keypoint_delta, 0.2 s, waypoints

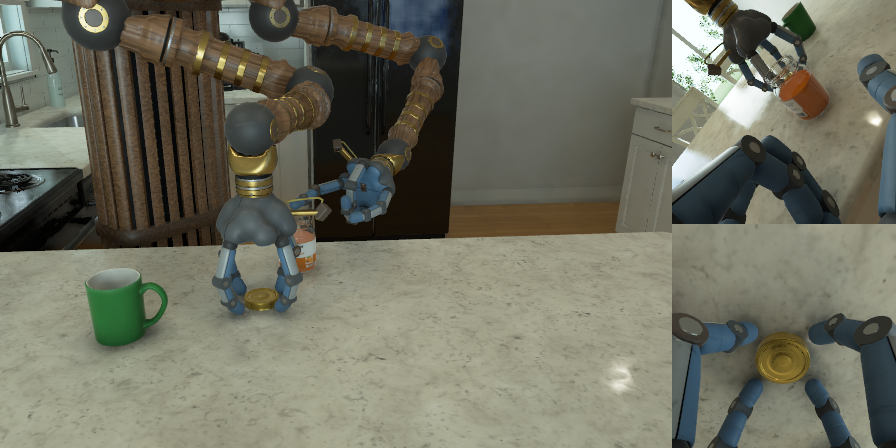R -131 450 893, 0 100 0, -63 0 -78, 80, tips 0 -50 179, 48 0 178, 0 49 178, -49 0 178. L 9 389 1137, -46 23 -86, -89 -5 46, 119, tips 0 106 179, -25 0 110, 0 -32 179, 17 0 147. Camera 468, 0 34 94, 100 0 0

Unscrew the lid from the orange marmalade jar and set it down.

R500473501467500459532500540t500525490i465500485m500465485r534500485 L500500500504500498496499502t500500500i499500503m502500500r504500495
